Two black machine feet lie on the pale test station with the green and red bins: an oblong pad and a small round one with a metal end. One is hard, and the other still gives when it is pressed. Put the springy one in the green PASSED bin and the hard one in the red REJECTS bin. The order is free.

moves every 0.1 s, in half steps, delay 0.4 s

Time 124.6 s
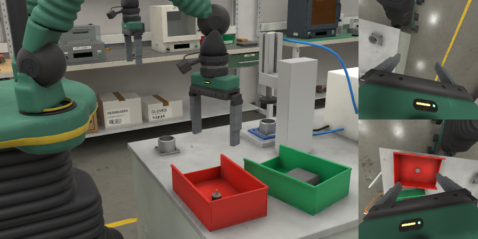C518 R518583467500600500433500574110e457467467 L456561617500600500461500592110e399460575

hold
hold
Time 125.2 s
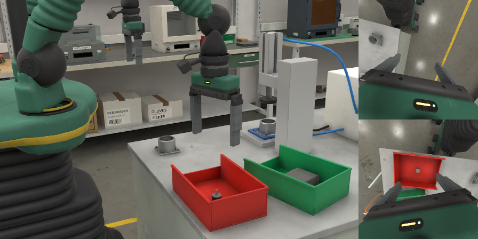C518 R518583467500600500433500574110e457467467 L456561617500600500461500592110e399460575

hold
hold
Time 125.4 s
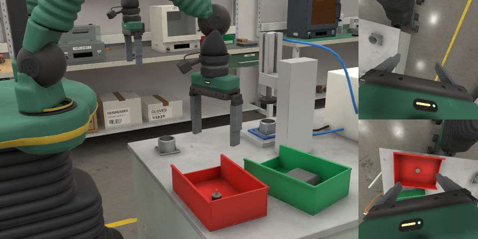C518 R519583467500600500433500574110e457467467 L456561617500600500461500592110e399460575

done
